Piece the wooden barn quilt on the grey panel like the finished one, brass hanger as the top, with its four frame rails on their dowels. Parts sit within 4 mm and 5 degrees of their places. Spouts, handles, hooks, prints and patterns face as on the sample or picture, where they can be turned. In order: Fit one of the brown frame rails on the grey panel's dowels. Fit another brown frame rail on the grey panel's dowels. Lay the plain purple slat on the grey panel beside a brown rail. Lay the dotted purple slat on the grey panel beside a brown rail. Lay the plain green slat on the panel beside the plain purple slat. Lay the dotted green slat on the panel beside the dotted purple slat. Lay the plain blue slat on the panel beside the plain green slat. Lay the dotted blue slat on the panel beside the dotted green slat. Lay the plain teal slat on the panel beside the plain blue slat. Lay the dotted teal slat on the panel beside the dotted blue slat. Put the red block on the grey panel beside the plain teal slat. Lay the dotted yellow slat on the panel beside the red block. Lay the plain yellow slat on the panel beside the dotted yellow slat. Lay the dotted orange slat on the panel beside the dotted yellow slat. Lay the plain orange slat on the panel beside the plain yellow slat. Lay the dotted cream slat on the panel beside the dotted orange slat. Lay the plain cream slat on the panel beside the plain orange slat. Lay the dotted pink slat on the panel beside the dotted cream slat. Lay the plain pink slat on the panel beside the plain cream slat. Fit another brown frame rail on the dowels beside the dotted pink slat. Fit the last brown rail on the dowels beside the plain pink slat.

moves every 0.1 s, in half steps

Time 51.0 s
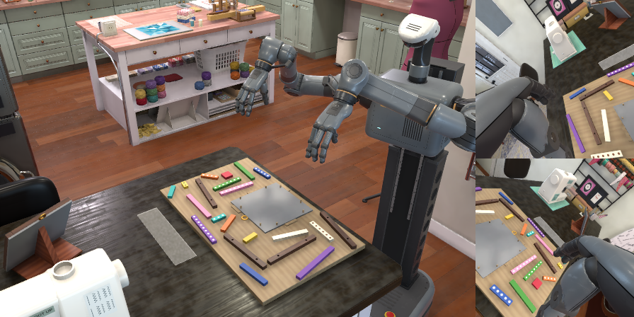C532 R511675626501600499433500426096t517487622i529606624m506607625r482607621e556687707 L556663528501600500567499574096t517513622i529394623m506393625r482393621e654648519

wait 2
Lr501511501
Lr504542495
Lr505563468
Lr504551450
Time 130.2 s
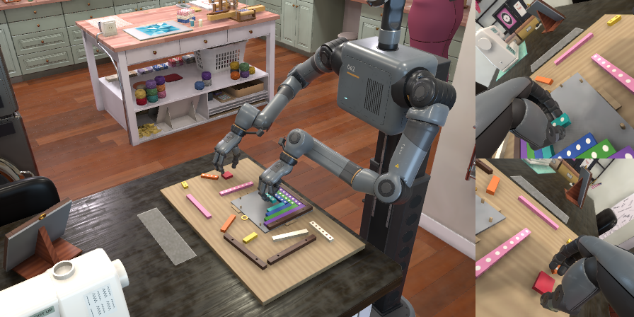C532 R482733615498600497417497444041t516519624i526576625m506576625r487540566e560676701 L521734571497600499583503556012t516468623i525439624m506438624r486457556e610697524

hold
hold
L500508500
L498516499499500502500t501493498i500504499m500504499
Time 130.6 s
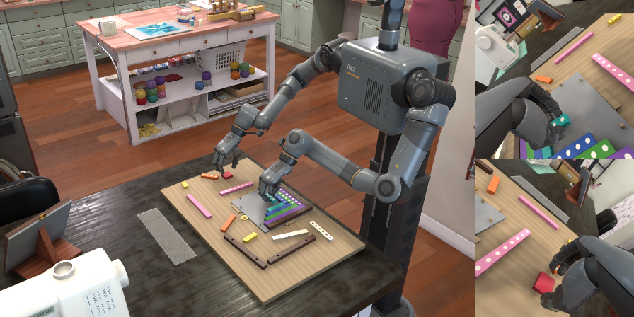C532 R482733615498600497417496444041t516519624i526576625m506576625r487540566e560676701 L521735571497600499583503556012t516468623i525439624m506438624r486457556e610697524

L500520500t500498500i500501500m500501500
L501518498t500501500i500499500m500499500
L501512498t500501500i500499500m500499500
L502506496t500501500i500498500m500498500
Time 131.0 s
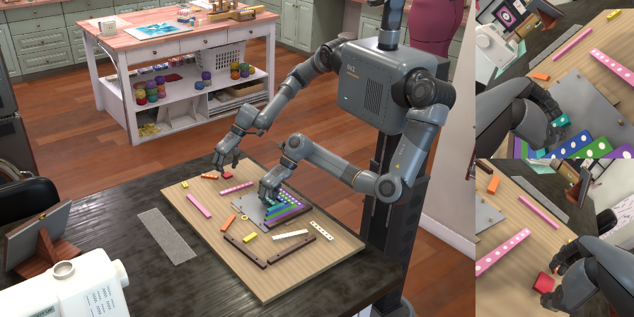C532 R482733615498600497417496444041t516519624i526576625m506576625r487540566e560676701 L521739570497600499583504556016t516470624i525438625m506437625r486457556e611698524

L501502498t500502500i500497500m500497500
Lt500503500i500496500m500496500
Lt500503500
Lt500503500m500499500
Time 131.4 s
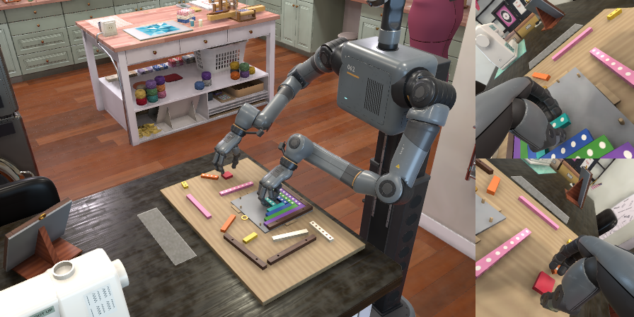C532 R482733615498600497417496444041t516519624i526576625m506576625r487540566e560676701 L521739570497600499583504556022t516472624i525434625m506433625r486457556e611698524

L500500500501500498500
L499498497508500488500
L498494495516500477500
L497494492519500472500r500501503
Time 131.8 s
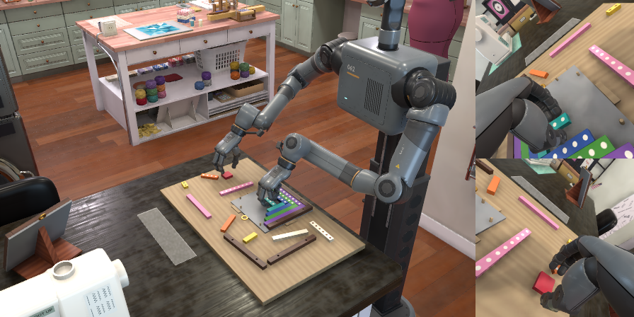C532 R482733615498600497417496444041t516519624i526576625m506576625r487540566e560676701 L521739570505600505582493556024t516474624i525433625m506433625r486457556e610698525

L497494494518500473500t501500500r500501505e477492501
L497494494518500473500r500500506e471486492
L498494495518500473500r500501506e469482486
L508496502511500483500m500499500r500501505
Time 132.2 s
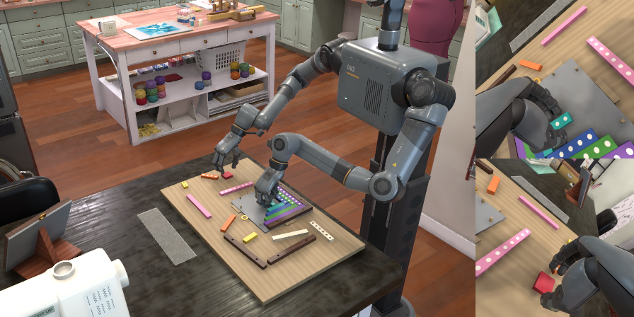C532 R482733615498600497417496444041t516519624i526576625m506576625r487540566e560676701 L521737569525595518579469553024t517474624i525433625m506433625r487458563e604695524

R500502500 L518498509r500501504
R502512501 L522500514
R503522499 L523498512i500499500
R501526498 L516498508
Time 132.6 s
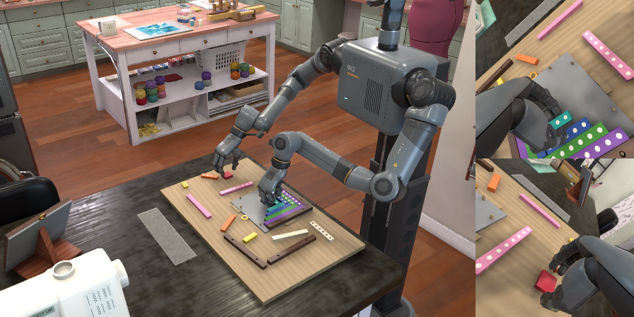C532 R482736615498600497417496444041t516519624i526576625m506576625r487540566e560677700 L525737571528594520578466553024t517474624i525433625m506432625r487459567e606696524

R501522498 L507500504
R500514500 L496486495
R500508500t500506500i500495500m500496500 L486472488500502500500
R498502499t500508500i499493500m500494500 L485474485501512503500
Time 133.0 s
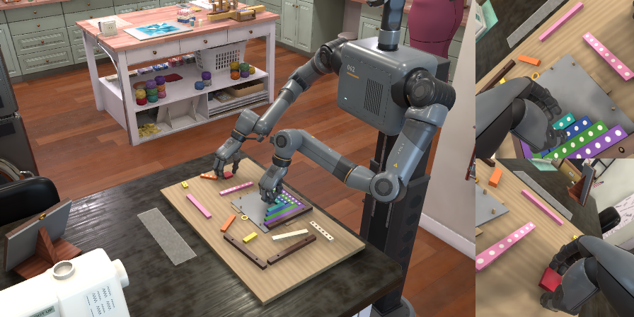C532 R482739615498600497417496444040t516519624i526576625m506576625r487540566e561678699 L525735571528594520578466553025t517474624i525433625m506432625r487459567e606695524

R496502498i499493499m500494499 L488482480502520505500
R496502498t500502499i500495499m500494499 L486490470500528509500e505484460
R497502496t501505499m500498499 L482494461502534510500
R497502496t501510498i500496499m500498499r500500498 L482498457502536510500
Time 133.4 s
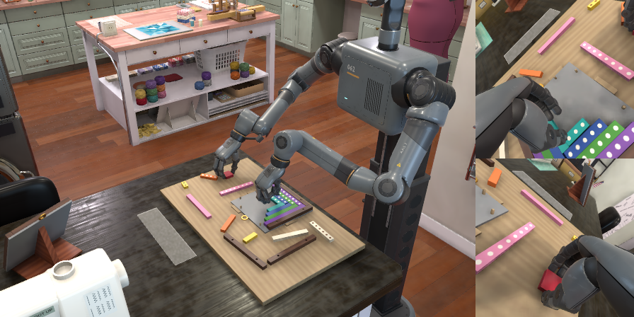C532 R481739614498600497417497444031t516521624i526569625m506570625r487540566e560678698 L522732565526595515589471535025t517474624i525433625m506432625r487459567e606692516

R498498499t502514497i500495499m500497499r500500497 L481498459502536510500
R500486500m500496499 L481498459501534512500
R501472498r500500497e491484509 L482500457501534512500
R510468485t501511498i500494499r500500497 L482500457502536510500
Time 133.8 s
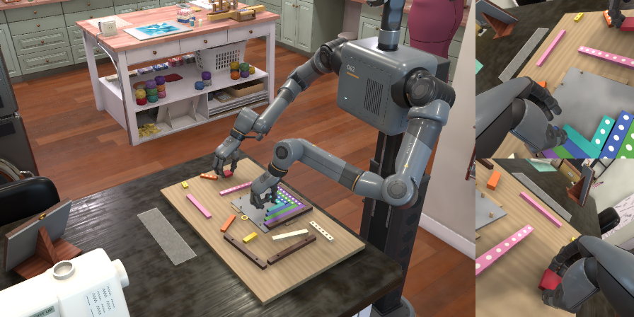C532 R481737614498600497417497444030t517524623i526570625m506571625r487540564e559677699 L518731557522597510596477513025t517474624i525433625m506432625r487459567e609688508

R522470466 L482500457502536510500
R538480443r500500497 L482500457502534510500
R551490427 L482500457503534513500
R555496420 L480498456503536513500
